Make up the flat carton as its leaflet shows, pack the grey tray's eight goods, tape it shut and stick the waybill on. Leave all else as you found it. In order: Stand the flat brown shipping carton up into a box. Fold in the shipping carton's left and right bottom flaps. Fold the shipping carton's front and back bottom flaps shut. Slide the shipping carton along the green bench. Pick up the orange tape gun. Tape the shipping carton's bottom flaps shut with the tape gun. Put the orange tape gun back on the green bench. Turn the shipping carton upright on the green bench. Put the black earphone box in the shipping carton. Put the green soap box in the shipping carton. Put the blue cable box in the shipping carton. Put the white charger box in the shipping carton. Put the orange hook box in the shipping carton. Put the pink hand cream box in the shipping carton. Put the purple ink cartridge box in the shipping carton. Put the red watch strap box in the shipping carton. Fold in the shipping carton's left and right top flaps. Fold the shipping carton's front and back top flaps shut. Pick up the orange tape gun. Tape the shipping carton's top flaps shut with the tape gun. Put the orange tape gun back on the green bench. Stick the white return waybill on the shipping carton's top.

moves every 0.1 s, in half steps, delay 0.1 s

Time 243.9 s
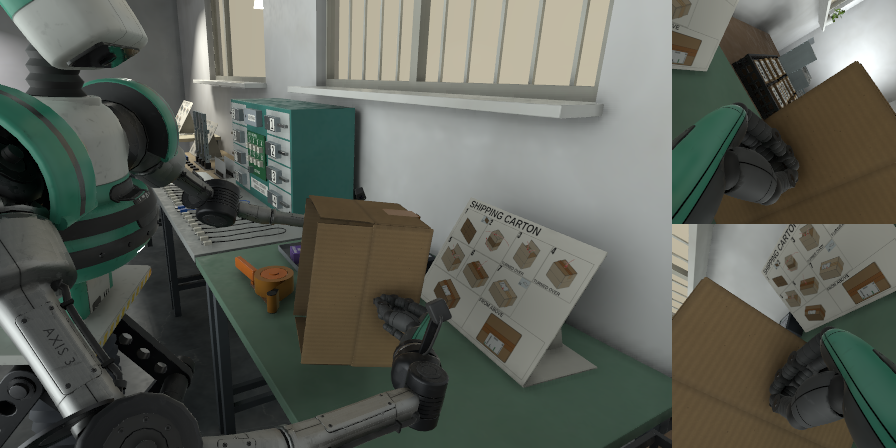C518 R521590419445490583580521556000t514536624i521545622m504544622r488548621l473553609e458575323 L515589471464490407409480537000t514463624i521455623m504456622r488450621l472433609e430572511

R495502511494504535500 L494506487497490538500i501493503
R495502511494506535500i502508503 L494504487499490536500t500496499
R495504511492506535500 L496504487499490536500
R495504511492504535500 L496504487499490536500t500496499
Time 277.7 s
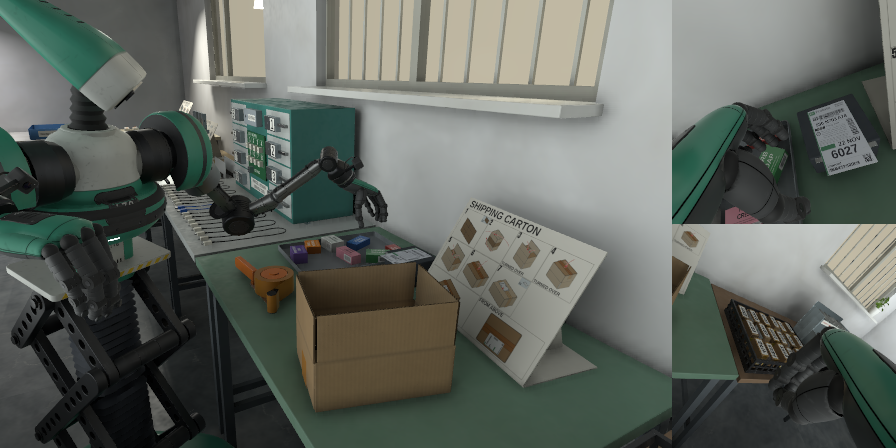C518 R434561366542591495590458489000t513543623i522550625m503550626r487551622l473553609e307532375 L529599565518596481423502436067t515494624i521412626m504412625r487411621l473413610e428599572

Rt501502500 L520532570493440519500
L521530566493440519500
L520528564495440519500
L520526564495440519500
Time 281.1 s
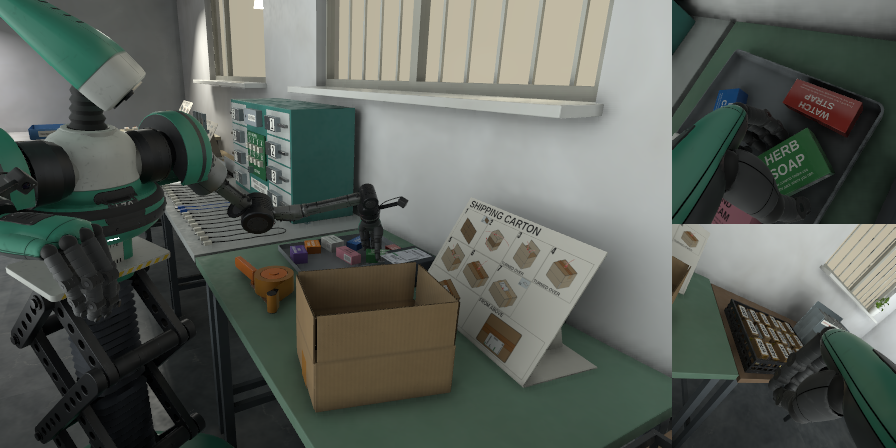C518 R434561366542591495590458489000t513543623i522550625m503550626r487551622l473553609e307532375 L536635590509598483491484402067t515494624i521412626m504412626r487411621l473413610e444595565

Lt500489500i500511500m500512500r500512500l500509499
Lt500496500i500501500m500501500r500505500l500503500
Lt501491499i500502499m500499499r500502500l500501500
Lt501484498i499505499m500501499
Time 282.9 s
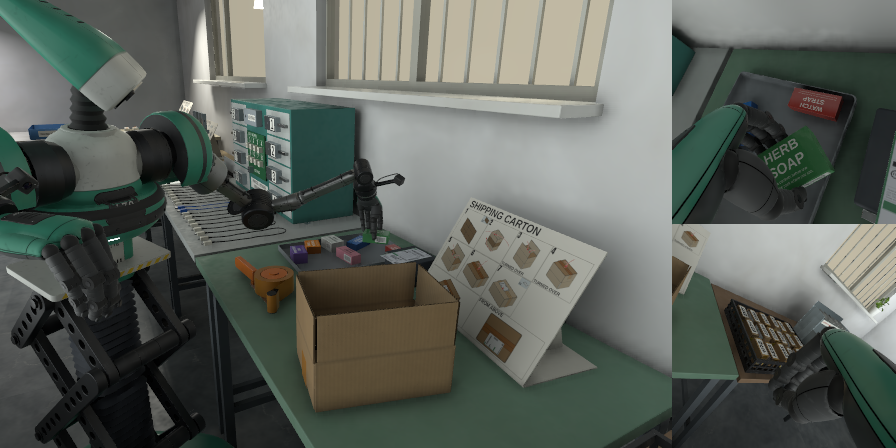C518 R434561366542591495590458489000t513543623i522550625m503550626r487551622l473553609e308533375 L532615579503598480469482407048t516484624i521421625m504421625r488421622l473424609e443593569

L477462398496562507500e498502499
L479462397496560507500e507498496
L482460395494558507500e517492492
L483458396494558507500
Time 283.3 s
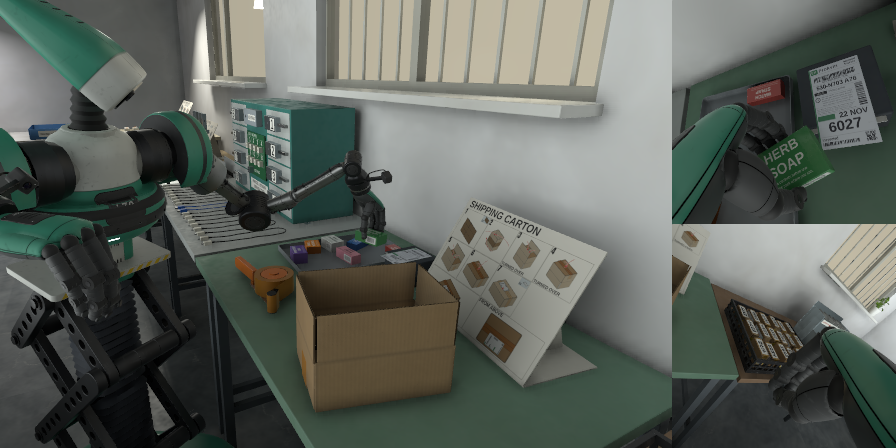C518 R434561366542591495590458489000t513543623i522550625m503550626r487551622l473553609e308533375 L526607557488597480433478430048t516484624i521421625m504421625r488421622l473424609e442594569

L484456394496558505500t498483497r500503499e530478498
L486456394496556505500e536458514
L486458394494556507500e540440521
L486458392494556507500t500483497e545432517
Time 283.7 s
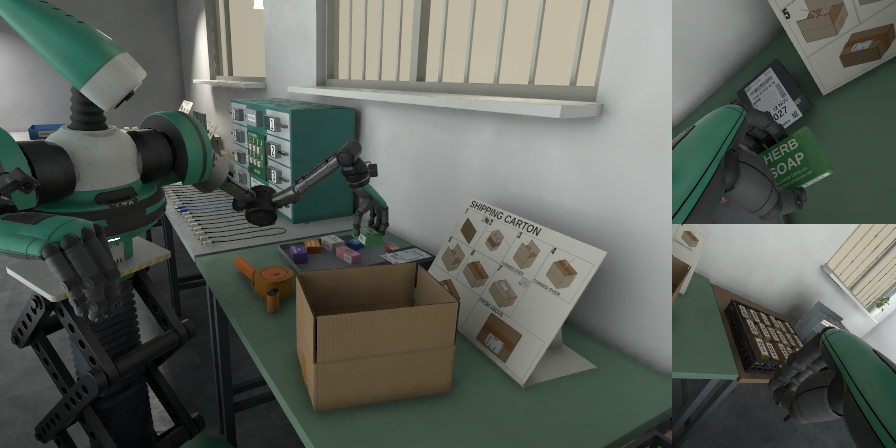C518 R434561366542591495590458489000t513543623i522550625m503550626r487551622l473553609e308533375 L522598535477596486411473464048t515484624i521421625m504421625r488421621l473424609e448589569

L488460393494556507500e549432503
L488462393494556507500e549440487
L489462391494556507500e550456464
L489466389494558507500e551470446
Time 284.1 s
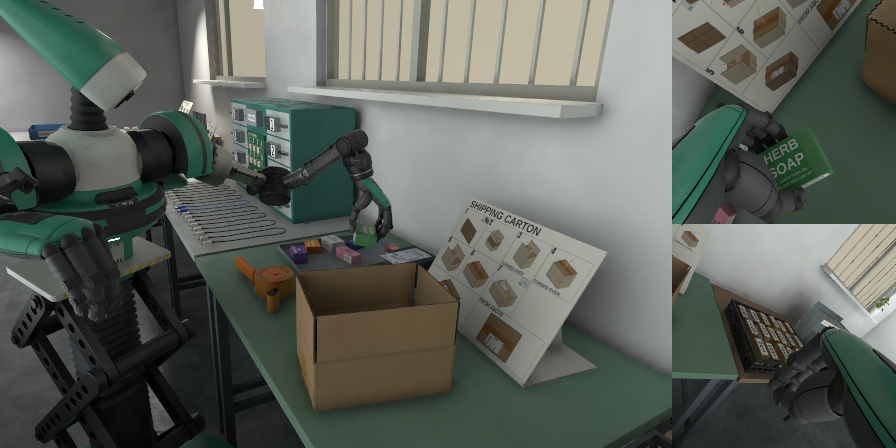C518 R434561366542591495590458489000t513543623i522550625m503550626r487551622l473553609e307532375 L519590512467594496405468503048t515484624i521421625m504421625r488421621l473424609e458575569

L488470389494558507500r500503500e549480430
L488472387494558507500e544480425
L488474387494560507500e538480415
L486480386494562507500m501505499
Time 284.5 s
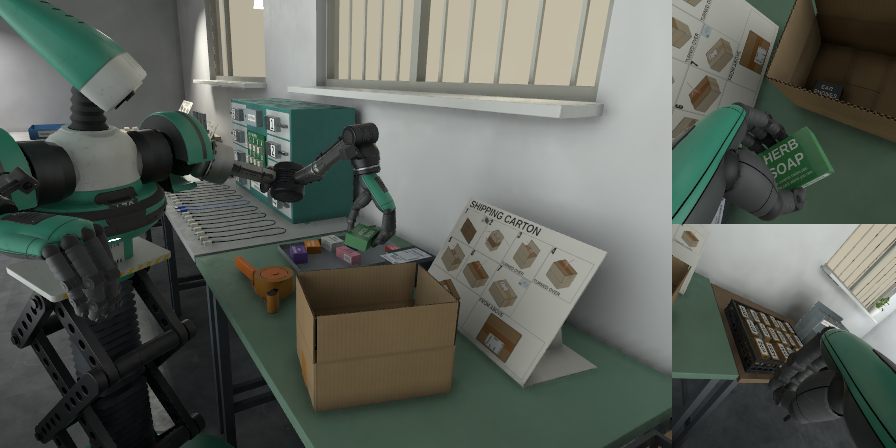C518 R434561366542591495590458489000t513543623i522550625m503550626r487551622l473553609e308533375 L517584489463592508418463543048t515484624i521421625m504421625r487421622l473424609e469569555

L484490386494564507500
L484498386494564507500
L485508392495562505500
L484524400495560505500
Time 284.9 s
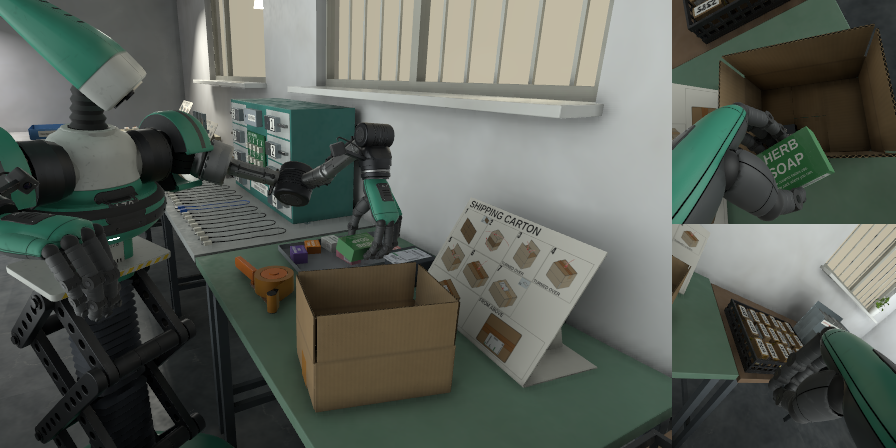C518 R434561366542591495590458489000t513543623i522550625m503550626r487551622l473553609e308532375 L514581465465591523449461577048t515484624i521421625m504421625r487421622l473424609e475566533

L485552429495546505500
L489584472495524503500
L493608502
L494612513
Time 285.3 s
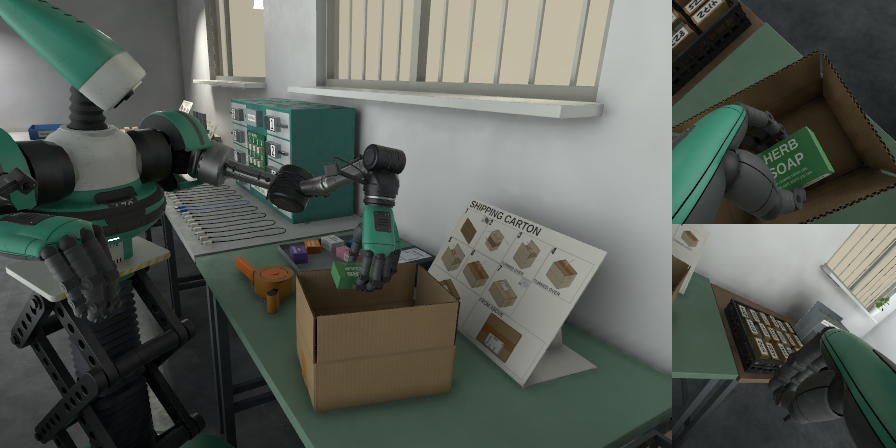C518 R434561366542591495590458489000t513543623i522550625m503550626r487551622l473553609e307532375 L511592450471590531479462590048t515484624i521421625m504421625r487421622l473424609e474567520

L495608511
L496604505
L499598502
L499590502
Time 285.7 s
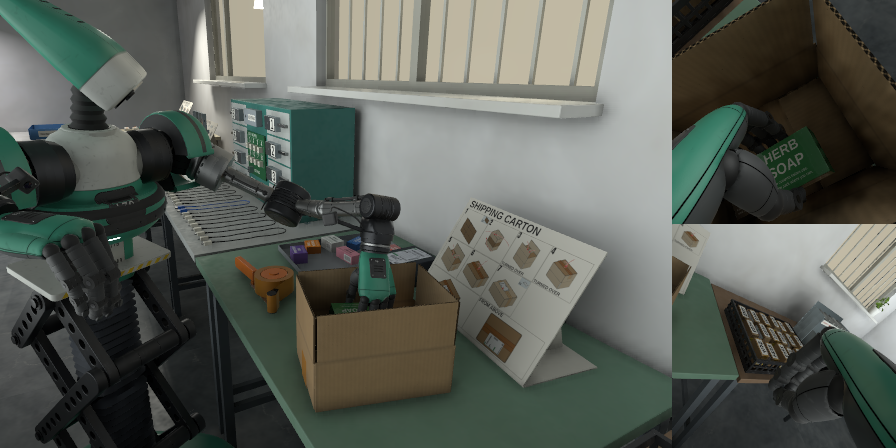C518 R434561366542591495590458489000t513543623i522550625m503550626r487551622l473553609e308532375 L510616452471591531479462590048t515484624i521421625m504421625r487421622l473424609e470577524

L499574502
L498552501
L498530499
L500512500
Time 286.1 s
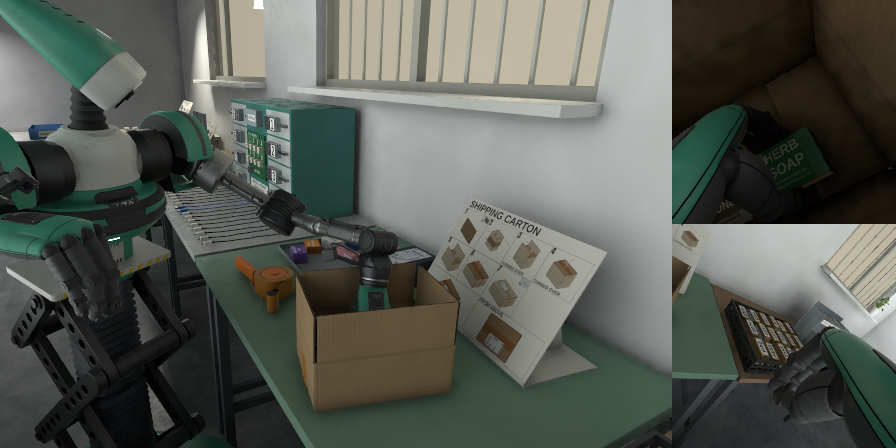C518 R434561366542591495590458489000t513543623i522550625m503550626r487551622l473553609e307532375 L510632453471591531479462590048t515484624i521421625m504421625r487421622l473424609e467582523

hold
hold
hold
L500500500t501492499i500505500m500503500r500502500
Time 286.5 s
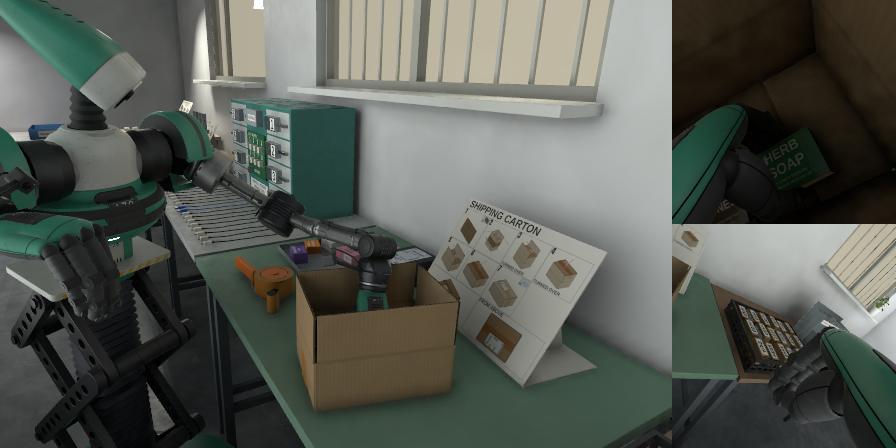C518 R434561366542591495590458489000t513543623i522550625m503550626r487551622l473553609e307532375 L510634453471591531478463590048t515484624i521421625m504421625r487421622l473424609e467582523

Lt499500500i500501500m500501500r500501500
Lt500501500i500499500m500499500r500499500l500499500
Lt500501500i500498500m500498500r500498500l500498500
Lt500501500i500497500m500497500r500497500l500497500
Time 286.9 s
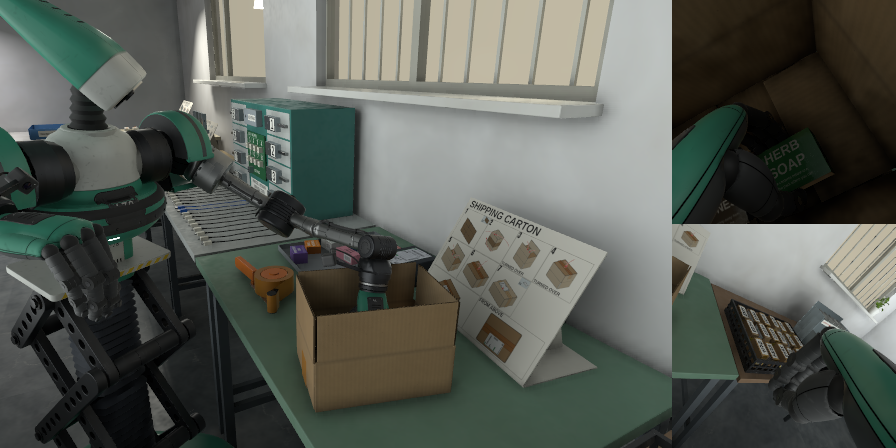C518 R434561366542591495590458489000t513543623i522550625m503550626r487551622l473553609e307532375 L510634453471591531478463590051t515486624i521420625m504420625r487420622l473424609e467582523

Lt500502500i500497500m500497500r500497500l500496500
Lt500502500m500499500
Ll500499500
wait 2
L500474500
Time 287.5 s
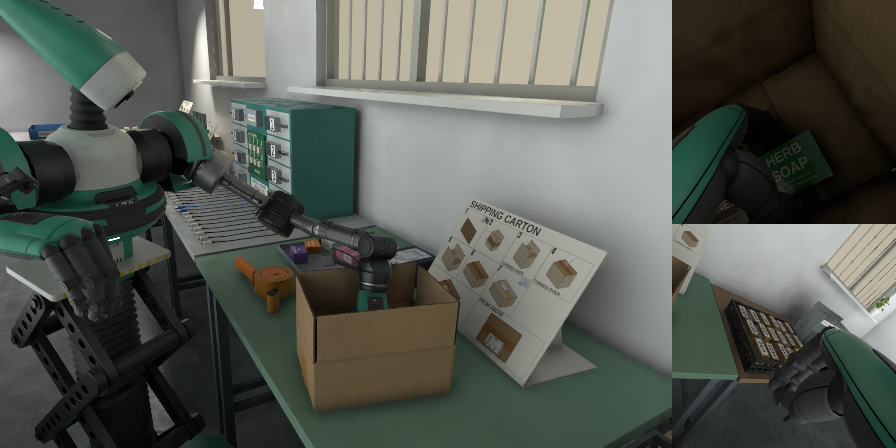C518 R434561366542591495590458489000t513543623i522550625m503550626r487551622l473553609e307532375 L510634453471591531478463590056t515489624i522417625m504417625r487417622l473420609e467582523

L500432500
L500400500l500495500
L499392502l500496500
L501392498l500496500
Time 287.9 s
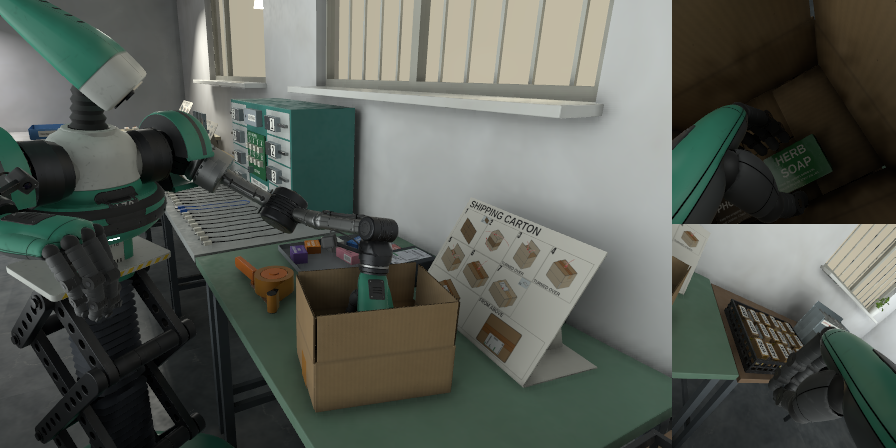C518 R434561366542591495590458489000t513543623i522550625m503550626r487551622l473553609e307532375 L510622453471591530478463590057t515489624i522417625m504417625r487417622l473418609e469579524

L504394493
L505394489
L506392487
L506404510501496496500
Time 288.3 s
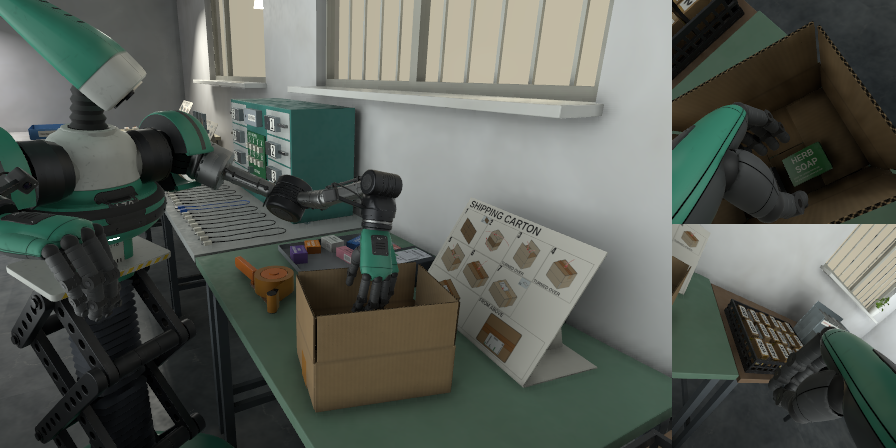C518 R434561366542591495590458489000t513543623i522550625m503550626r487551622l473553609e307532375 L511599451471591530478463590057t515489624i522417625m504417625r487417622l473414609e472571521

L503428549503490490500e513478543
L502454584502486486500e511488588
L502476602502484484500e501498606
L503492609502484484500e489504607
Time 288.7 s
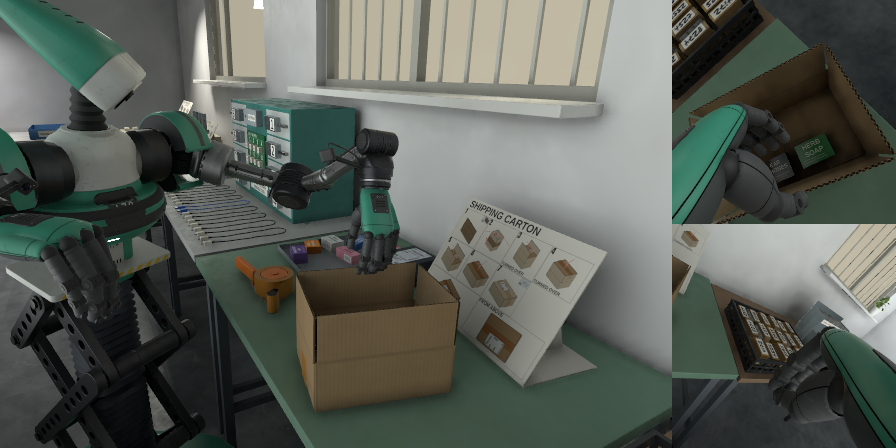C518 R434561366542591495590458489000t513543623i522550625m503550626r487551622l473553609e308533375 L512582460475592529470464588057t515489624i522417625m504417625r487417622l473414609e475565529

L503502607502486486500
L505506607503486488500
L505512607503486490500
L508514606501488490500
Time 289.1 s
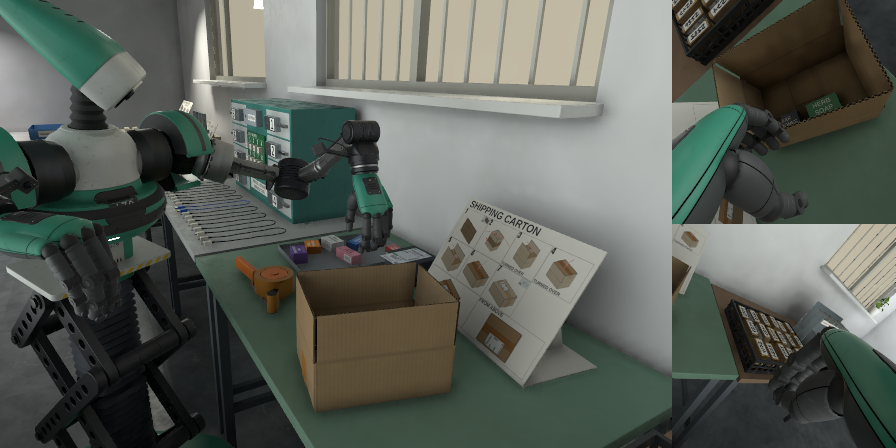C518 R434561366542591495590458489000t513543623i522550625m503550626r487551622l473553609e307532375 L513582483483594528456467584057t515489624i522417625m504417625r487417622l473414609e471566552

L508518606503490490500
L507520608503490490500
L508522606501488490500
L506522604500490492500
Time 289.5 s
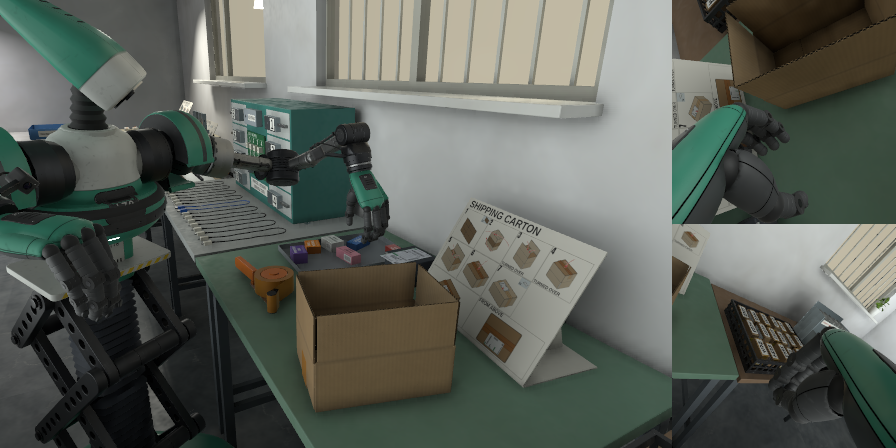C518 R434561366542591495590458489000t513543623i522550625m503550626r487551622l473553609e307532375 L515586506488595528447470579057t515489624i522417625m504417625r487417622l473414609e461561574

L507522602502492492500e427352577
L507522602502492492500e429338547
L508524604500490492500
L508524606500490492500
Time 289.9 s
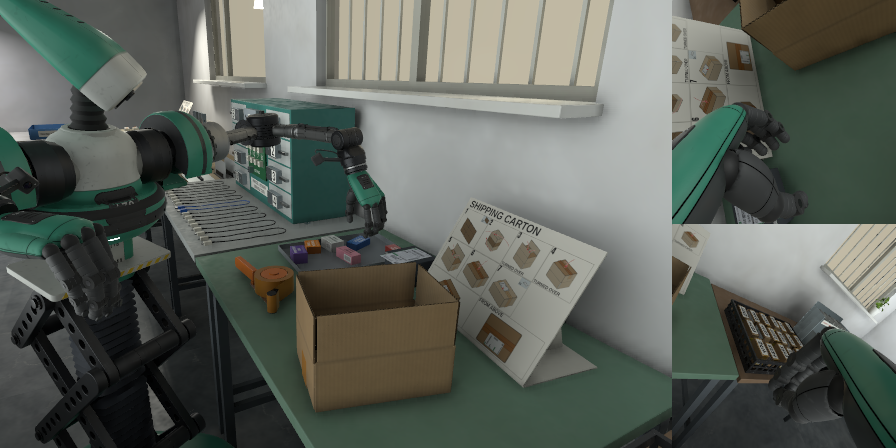C518 R434561366542591495590458489000t513543623i522550625m503550626r487551622l473553609e308533375 L516591528492595529440473575057t515489624i522417625m504417625r487417622l473414609e446534590

L510524607500490492500
L508526606502492494500
L508526604502492494500
L508526604502492494500
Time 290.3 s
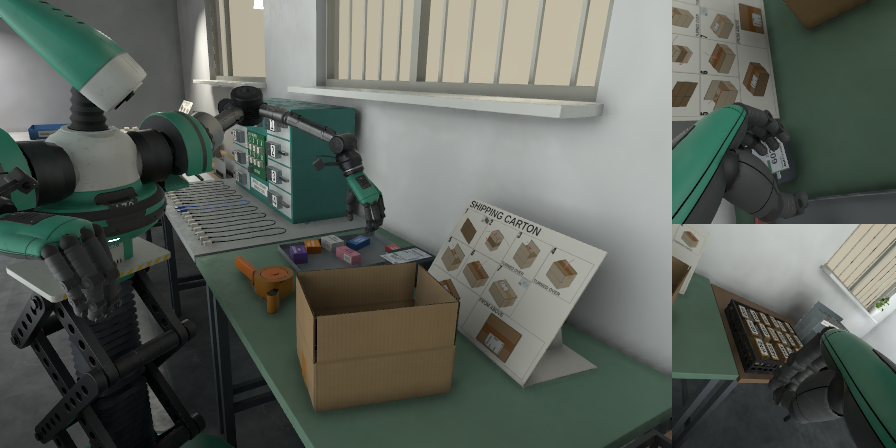C518 R434561366542591495590458489000t513543623i522550625m503550626r487551622l473553609e307533375 L518596551496596529434476571057t515489624i522417625m504417625r487417622l473414609e435520593

L506524604502492494500
L506524604502494494500
L506524604502494494500
L506522604502494494500
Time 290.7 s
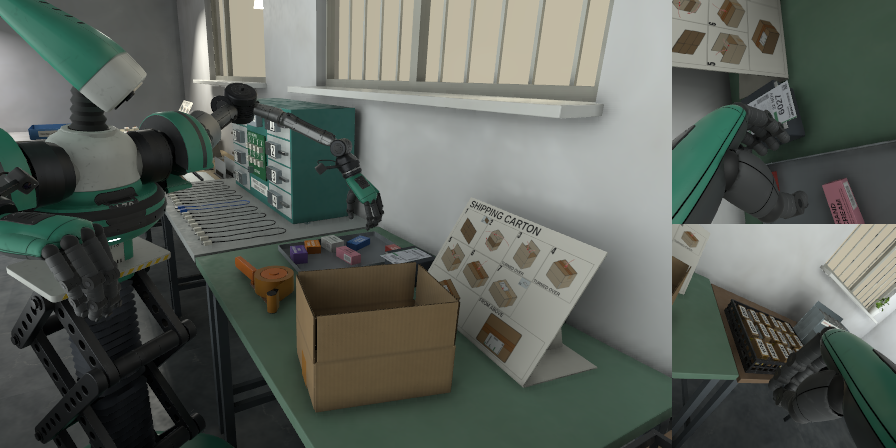C518 R434561366542591495590458489000t513543623i522550625m503550626r487551622l473553609e308533375 L520602574499596529429479567057t515489624i522417625m504417625r487417622l473414609e429520595

L504520603502494494500
L504520603502494494500
L504518605501494496500
L504516605503494497500
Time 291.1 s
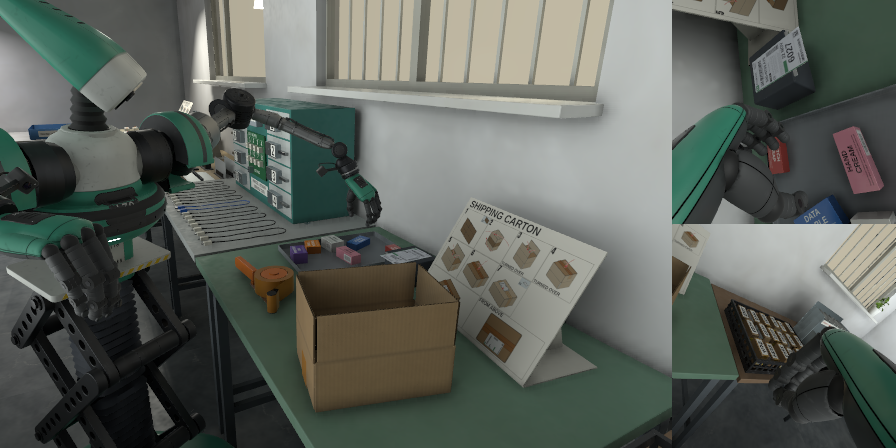C518 R434561366542591495590458489000t513543623i522550625m503550626r487551622l473553609e308533375 L521606596501596530425481563057t515489624i522417625m504417625r487417622l473414609e427524597

L504514605503494497500
L502510582501496496500
L502504538
L500498508
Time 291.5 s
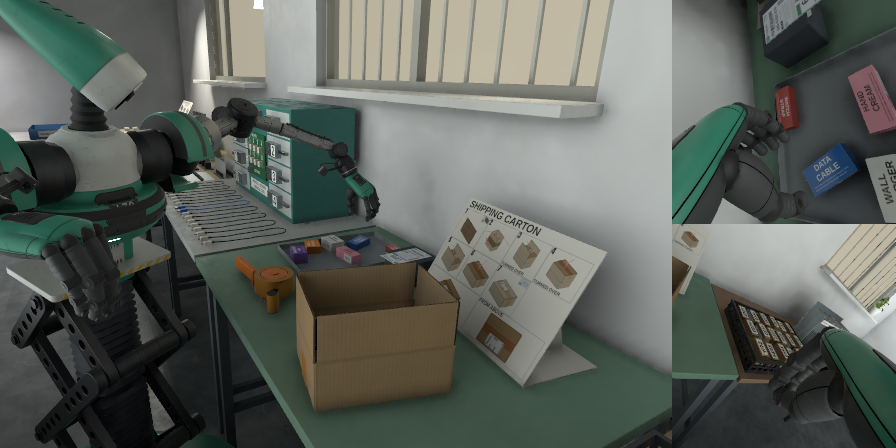C518 R434561366542591495590458489000t513543623i522550625m503550626r487551622l473553609e308533375 L522610617502595530422483560057t515489624i522417625m504417625r487417622l473414609e428531598

hold
hold
hold
hold
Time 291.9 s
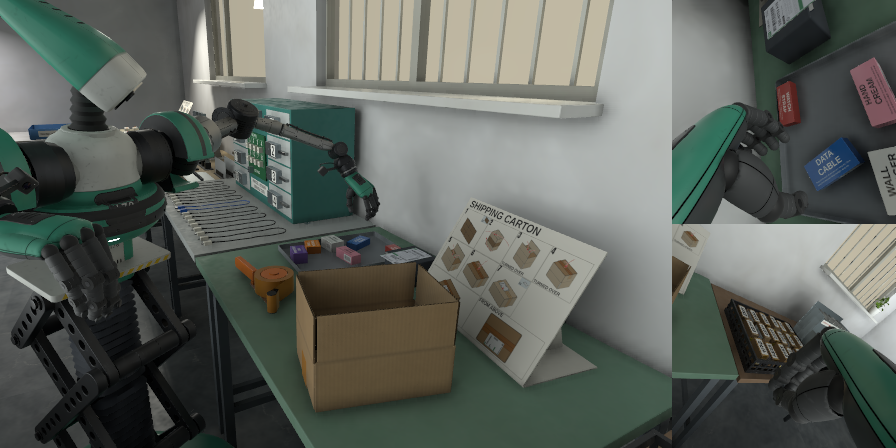C518 R434561366542591495590458489000t513543623i522550625m503550626r487551622l473553609e308533375 L522609618503595531422483560057t515489624i522417625m504417625r487417622l473414609e428531598

L499500502
hold
hold
hold
L496546499500498500500t500502500i499499500m500498500r500498500l500499500
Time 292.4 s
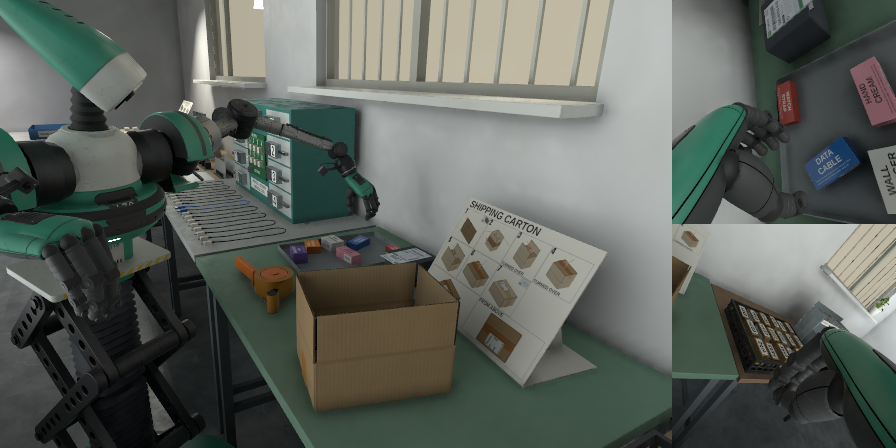C518 R434561366542591495590458489000t513543623i522550625m503550626r487551622l473553609e308533375 L522609619503595531422483560057t515489624i522417625m504417625r487417622l473414609e428531598

L492590498
L494598498i500499500
L496582501
L496568499
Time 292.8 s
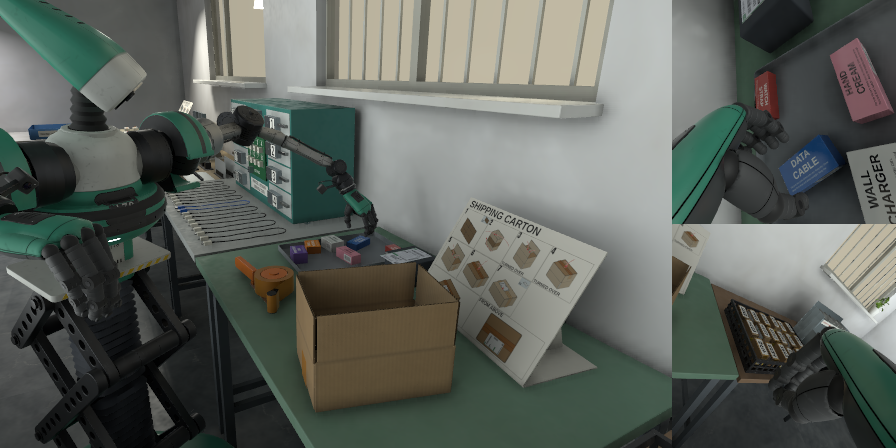C518 R434561366542591495590458489000t513543623i522550625m503550626r487551622l473553609e308533375 L520626619502595530421483559060t515490624i521416625m504416625r487415622l473413609e432536598

L498554499
L500530500
hold
hold
